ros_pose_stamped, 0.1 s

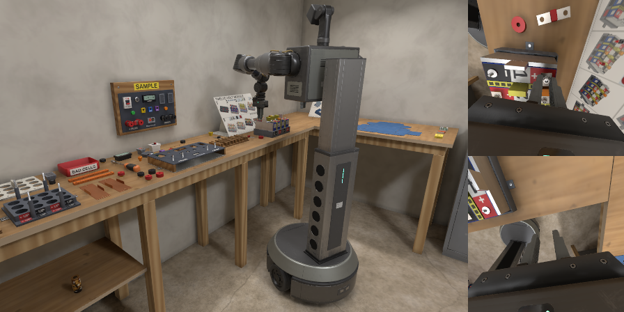R 501 -290 1033, 0 0 -100, 38 -92 0, 27. L 548 59 976, 0 0 -100, 97 26 0, 14. Base. Camera -1140 1154 1321, 84 -44 -30, -46 -89 0
right_pose: {position: {x: 0.5006, y: -0.2902, z: 1.0329}, orientation: {x: -0.981, y: -0.194, z: 0.000, w: 0.001}}
right_gripper: {position: 0.0268}
left_pose: {position: {x: 0.5481, y: 0.0589, z: 0.9764}, orientation: {x: 0.610, y: 0.792, z: 0.000, w: 0.001}}
left_gripper: {position: 0.0141}
base: {forward: 0.0000, left: 0.0000, turn_left: 0.000}

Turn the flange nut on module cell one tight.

right_pose: {position: {x: 0.5007, y: -0.2901, z: 1.0327}, orientation: {x: -0.981, y: -0.194, z: 0.000, w: 0.001}}
left_pose: {position: {x: 0.5482, y: 0.0592, z: 0.9749}, orientation: {x: 0.389, y: 0.921, z: -0.002, w: -0.002}}
